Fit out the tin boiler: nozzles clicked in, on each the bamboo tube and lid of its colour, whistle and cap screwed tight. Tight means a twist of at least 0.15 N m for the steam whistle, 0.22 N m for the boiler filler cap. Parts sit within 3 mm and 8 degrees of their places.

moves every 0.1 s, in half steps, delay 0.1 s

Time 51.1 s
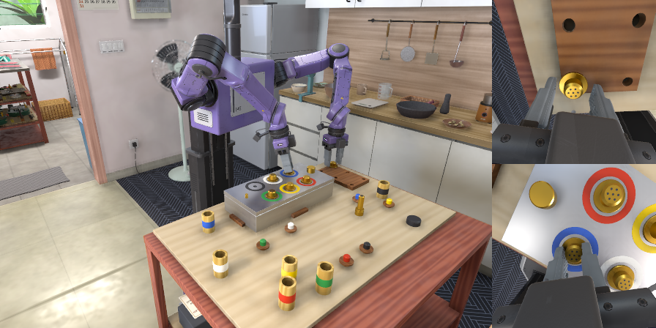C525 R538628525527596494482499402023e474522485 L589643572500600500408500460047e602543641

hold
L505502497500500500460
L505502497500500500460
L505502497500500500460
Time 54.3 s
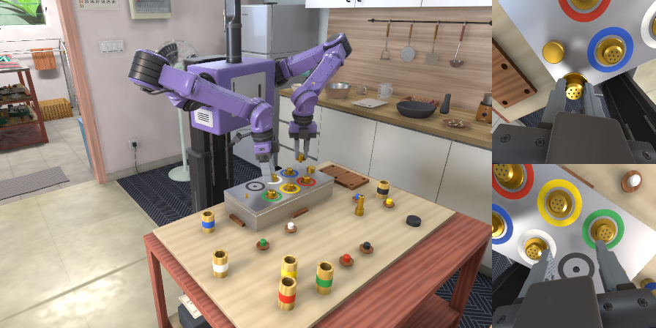C525 R516620494517598497482500402058e432532477 L547619535501600501400501505023e588529598

R378514408503500513500e356672535 L383480404500534500500e420522399
R379518419503498513500e374714552 L385484404498534499500e416526406
R376522424503498513500 L385492404498534501500e408534411
R369528425500500515500 L385500404498534501500e402542413
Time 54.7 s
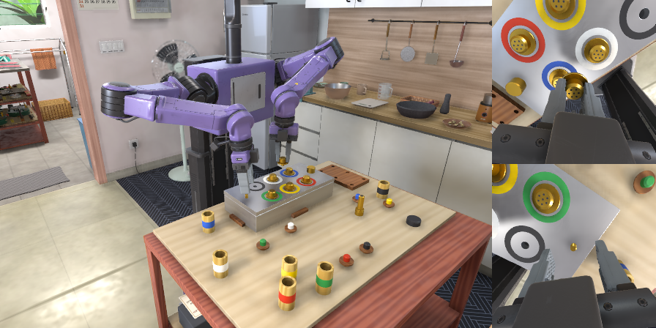C525 R498621479512599499482501402058e408556481 L529616520501600501403501524023e576532582

R366536430500502515500 L393516408499534502500e399554420
R372546438500502516500 L404534420499534502500e405562430
R396548455500502515500 L430544439498530499500e427562449
R429546470501500513500 L457544461498526499500e455556467
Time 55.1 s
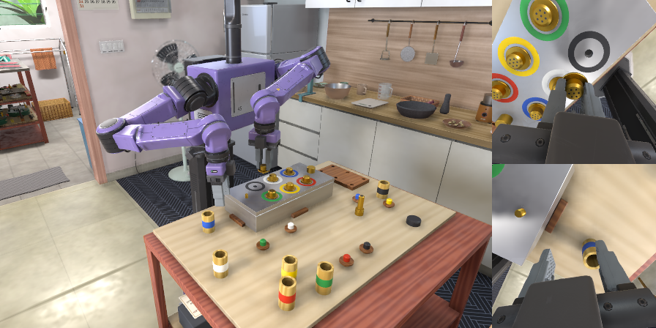C525 R479626468506600500483501401058e397584496 L512617505500600502409500541023e561540569

R461532485499500510500 L481532480e483542485
R483518493 L496520493e496526493
Le501510498
hold
